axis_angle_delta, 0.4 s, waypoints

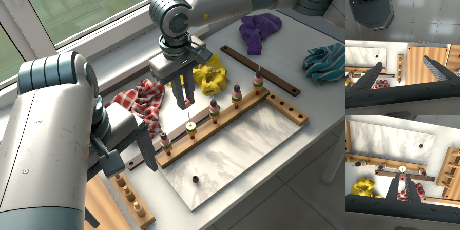R 638 63 196, 1 -1 -100, 18 98 0, 18. L 507 349 301, 0 0 -100, 0 100 0, 128. Camera 219 410 780, 54 -38 -76, -70 -69 -15

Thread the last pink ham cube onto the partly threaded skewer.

right position: 0.0 0.0 -2.0; rotation: -0.12 -0.97 0.22 7.2; gripper: 1.6
left position: 0.0 0.0 0.0
